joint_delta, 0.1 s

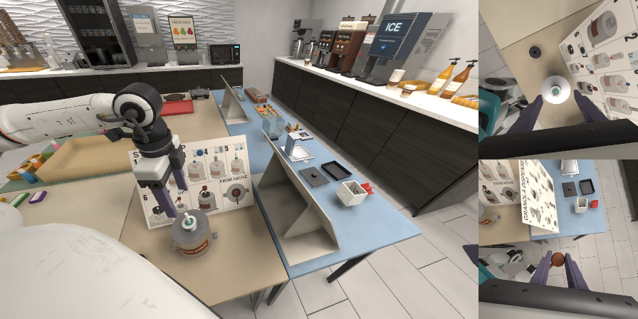R joints 125 63 -94 125 -71 89 33, 387 -217 360, 26 15 -95, 50 -87 0, 32. L joints 105 85 -94 137 -80 97 -8, 290 322 231, -1 -1 -100, 87 49 -1, 80. Torso joints 395. Base. Head 30 40. Camera 144 42 594, 66 38 -64, 50 -87 0

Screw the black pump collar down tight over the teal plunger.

R500500500500500500500490 L500499504504497504544500 B500500500 E500500
